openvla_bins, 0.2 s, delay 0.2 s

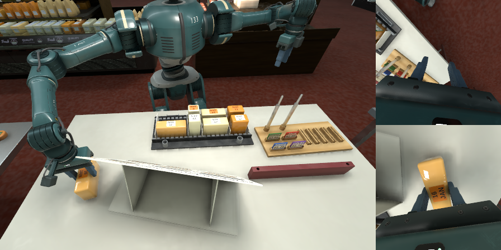R -356 173 580, 2 69 73, -96 21 -17, 45. L 427 -291 764, 2 68 73, 77 -47 42, 49. Base. Camera 595, -2 -69 -73

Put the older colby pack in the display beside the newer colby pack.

139 95 125 129 147 148 95 128 128 128 128 128 128 113 128 128 128
